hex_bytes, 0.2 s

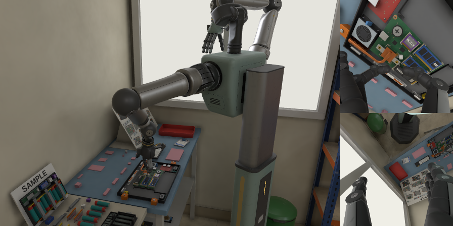R 256 186 1605, 0 100 0, -70 0 -71, 126, tips 0 -75 145, 23 74 147, 0 74 147, -23 74 147. L -117 737 1233, -7 99 14, 36 16 -92, 22, tips 0 21 128, 23 -99 132, 0 -19 131, -23 -99 132. Base. Camera 790, 0 34 94, 100 0 0

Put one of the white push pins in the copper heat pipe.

80080080080080080000080080080080080080080080080080080080081080C8109157B0A94D18800800800800800800800800800800800800800800800
